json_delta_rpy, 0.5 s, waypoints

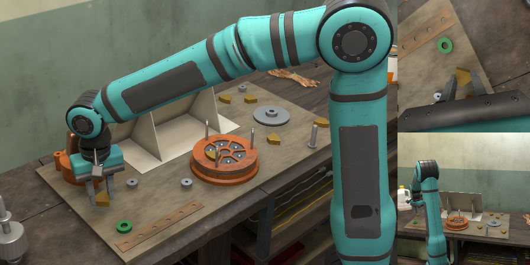R 543 355 64, 1 0 -100, 27 96 0, 32. Camera -311 791 841, 64 -55 -54, -65 -76 0

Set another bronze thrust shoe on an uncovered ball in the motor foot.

{"arm": {"position": {"x": -130.7, "y": -128.0, "z": 25.4}, "rotation": {"roll": 0.1, "pitch": 0.4, "yaw": -18.5}, "grip": 0.20}}
